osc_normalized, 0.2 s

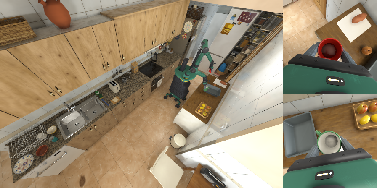R 512 -169 222, 54 3 -84, 8 -100 2, 72. L 369 477 216, 34 30 -89, 67 -74 1, 79. Base. Camera 490 -2016 1690, -43 42 -80, 70 71 0

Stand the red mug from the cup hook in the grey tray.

[0.019, 0.067, -0.025, -0.008, 0.021, 0.042, -0.15, 0.157, -0.137, -0.020, -0.002, 0.001, -0.153, -0.26, 0.000, 0.000, 0.000]
